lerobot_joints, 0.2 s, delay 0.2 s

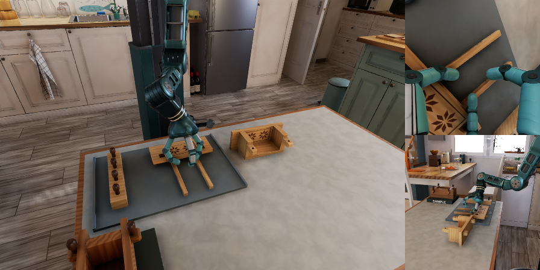R joints 44 16 80 33 -106 33, 448 -239 34, 43 -15 -89, 14 -96 23, 53, tips 0 -34 139, 30 17 139, -30 17 139. Torso joints 729. Base. Camera 898 -566 534, -62 53 -57, 64 77 2
{"j1.pos": 44.3, "j2.pos": 15.9, "j3.pos": 79.9, "j4.pos": 33.2, "j5.pos": -105.6, "j6.pos": 32.8, "grip.pos": 36, "thumb_x.pos": 0.0, "thumb_y.pos": -34.2, "thumb_z.pos": 139.1, "index_x.pos": 30.3, "index_y.pos": 17.5, "index_z.pos": 139.4, "middle_x.pos": -30.0, "middle_y.pos": 17.3, "middle_z.pos": 139.2, "t1.pos": 729.0, "forward.pos": 0.0, "left.pos": 0.0, "turn_left.pos": 0.0}

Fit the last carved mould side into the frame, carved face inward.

{"j1.pos": 44.8, "j2.pos": 14.7, "j3.pos": 82.8, "j4.pos": 31.7, "j5.pos": -112.1, "j6.pos": 36.1, "grip.pos": 35, "thumb_x.pos": 0.0, "thumb_y.pos": -33.8, "thumb_z.pos": 139.4, "index_x.pos": 31.0, "index_y.pos": 17.8, "index_z.pos": 139.1, "middle_x.pos": -30.0, "middle_y.pos": 17.4, "middle_z.pos": 139.3, "t1.pos": 729.0, "forward.pos": -0.1, "left.pos": 0.0, "turn_left.pos": 0.0}
